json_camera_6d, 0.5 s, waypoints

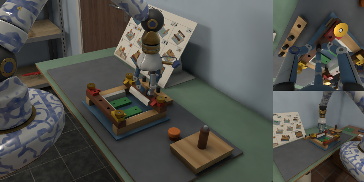R 43 -5 1024, -3 86 51, -73 33 -60, 22, tips 0 -19 147, 16 10 146, -17 9 147. Base. Camera 609, 3 -86 -51
{"arm": {"position": [0.043, -0.005, 1.024], "rotation": [0.687, 0.385, -0.617, -0.727, 0.331, -0.602], "gripper": 0.022, "thumb": [0.000, -0.019, 0.147], "index": [0.016, 0.010, 0.146], "middle": [-0.017, 0.009, 0.147]}, "base": [0.000, 0.000, 0.000]}

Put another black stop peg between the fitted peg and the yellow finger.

{"arm": {"position": [0.064, -0.044, 1.046], "rotation": [0.833, 0.299, -0.465, -0.552, 0.414, -0.724], "gripper": 0.022, "thumb": [0.000, -0.019, 0.147], "index": [0.016, 0.010, 0.146], "middle": [-0.016, 0.009, 0.147]}, "base": [0.000, 0.000, 0.000]}
